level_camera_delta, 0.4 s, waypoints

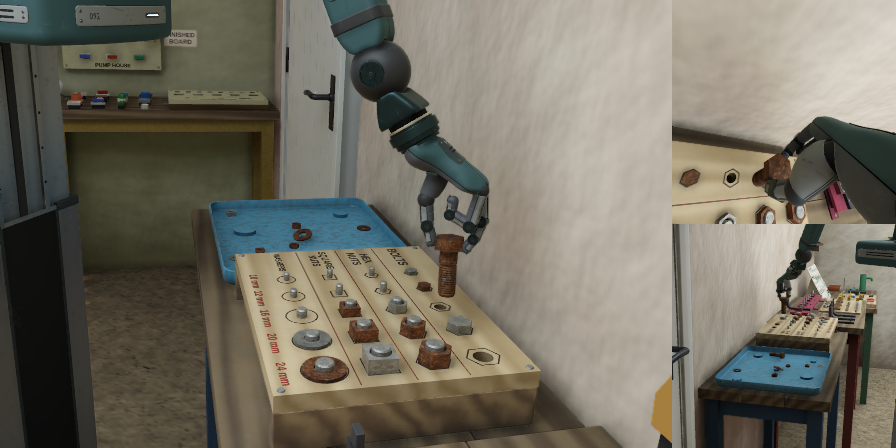R 164 299 835, -3 100 1, 93 3 -35, 19, tips 14 23 124, 15 69 125, 6 45 63. Base. Camera 486, 1 32 95, 100 -5 0

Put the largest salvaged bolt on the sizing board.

R534510394512532500485t501517496i502482495m500500500 B500500500
